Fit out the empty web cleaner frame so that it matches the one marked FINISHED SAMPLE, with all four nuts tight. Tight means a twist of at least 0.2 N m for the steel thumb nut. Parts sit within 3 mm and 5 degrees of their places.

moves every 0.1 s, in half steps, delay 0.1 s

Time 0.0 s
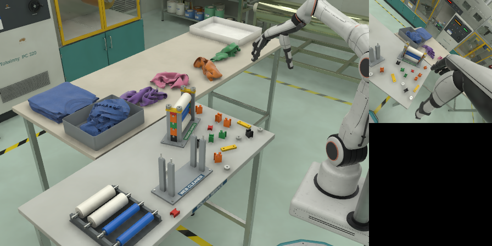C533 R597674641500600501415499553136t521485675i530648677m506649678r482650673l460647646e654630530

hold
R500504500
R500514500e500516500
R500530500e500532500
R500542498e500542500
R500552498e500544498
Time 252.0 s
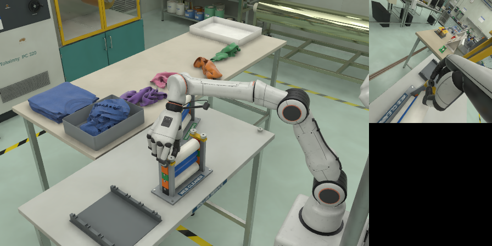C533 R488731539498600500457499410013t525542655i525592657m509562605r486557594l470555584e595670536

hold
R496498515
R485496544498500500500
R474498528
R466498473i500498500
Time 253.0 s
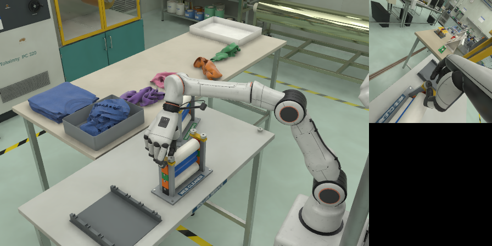C533 R486731538499600499457499410017t521539655i525592657m509562605r486557594l470555584e594670536

R542498527t503506498
R521500555
R479498532t500501500
R455500513t499500501
R454500534
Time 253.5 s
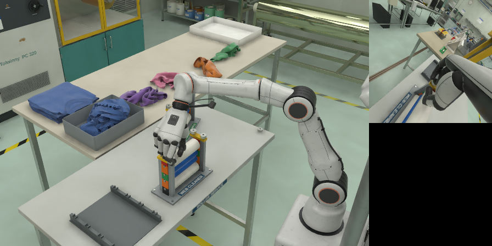C533 R492731540498600498457497410013t525543654i525593657m509562605r486557594l470555584e598668536

R461500523t499499500
R464498470i500496499
R486496443500500502500
R525496465i500499500
R552496484
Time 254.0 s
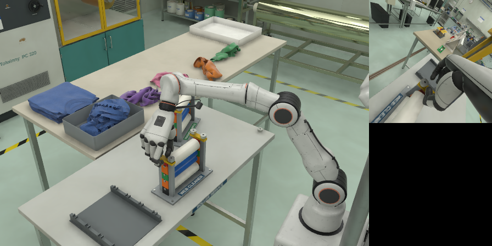C533 R482731538499600499458498409013t524542655i524591657m509562605r486557594l470555584e589674538

R550496467t504501500
R543496478t505504499
R542498527t504507498
R521500555
R480500530t499500500
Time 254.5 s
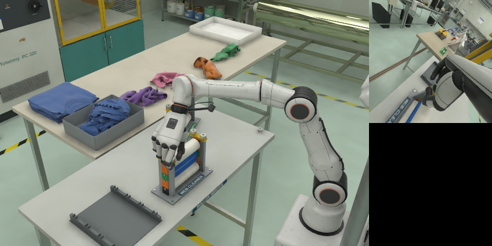C533 R493731537498600499457498410013t525542654i525591657m509562605r486557594l470555584e600667535

R455500515
R454500536i499499499
R461500523
R462498470
R486496443
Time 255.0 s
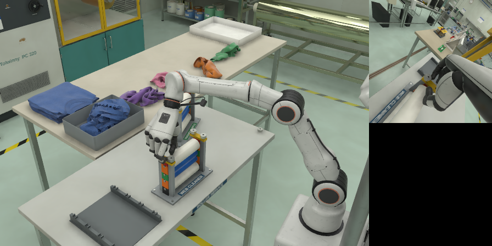C533 R484731545499600498457498410014t524542655i524592657m509562605r486557594l470555584e590674540

R527496466
R552496484
R550496467t504501500
R543496478t505504499
R542498527t504507498
